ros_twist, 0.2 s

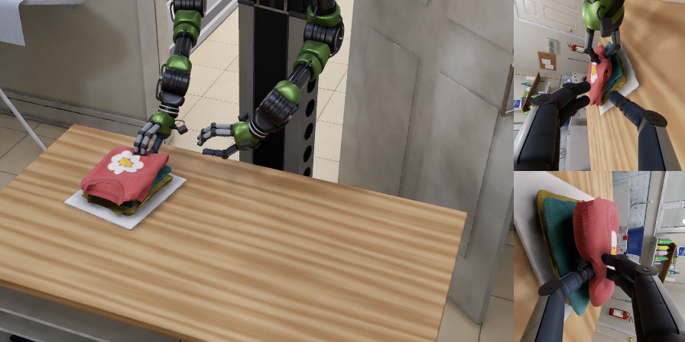R 486 -101 74, 94 5 -34, 34 2 94, 3, tips 0 -10 143, 12 11 145, -12 10 146. L 422 75 128, 48 -83 -29, -28 17 -94, 25, tips 0 22 146, 12 -21 146, -12 -21 147. Base. Camera 1855 1087 1293, -70 -41 -58, -51 86 1

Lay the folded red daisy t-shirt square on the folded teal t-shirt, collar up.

right_twist: {linear: {x: 0.001, y: 0.001, z: 0.012}, angular: {x: 0.00, y: 0.00, z: 0.00}}
right_gripper: {position: 0.038}
right_thumb: {thumb_x: 0.000, thumb_y: -0.030, thumb_z: 0.001}
right_index: {index_x: 0.000, index_y: 0.027, index_z: -0.002}
right_middle: {middle_x: 0.000, middle_y: 0.035, middle_z: -0.005}
left_twist: {linear: {x: 0.000, y: 0.000, z: 0.000}, angular: {x: 0.00, y: 0.00, z: 0.00}}
left_gripper: {position: 0.025}
left_thumb: {thumb_x: 0.000, thumb_y: 0.000, thumb_z: 0.000}
left_index: {index_x: 0.000, index_y: 0.000, index_z: 0.000}
left_middle: {middle_x: 0.000, middle_y: 0.000, middle_z: 0.000}
cmd_vel: {linear: {x: 0.000, y: 0.000}, angular: {z: 0.00}}
